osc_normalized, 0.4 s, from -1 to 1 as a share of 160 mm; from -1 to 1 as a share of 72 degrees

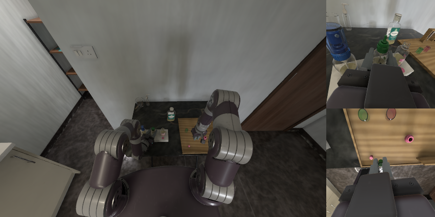R 374 -297 111, 1 -1 -100, 6 -100 1, 14. L 477 26 94, 85 -49 -18, -50 -86 -1, 39. Base. Head -6 49. Camera 20 -9 888, 66 -7 -75, -10 -100 0

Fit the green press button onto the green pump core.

[0.167, 0.521, 0.167, -0.002, 0.004, 0.082, 1.00, 0.000, 0.002, 0.000, 0.000, 0.000, 0.000, 0.39, 0.000, 0.000, 0.000, 0.000, 0.000]
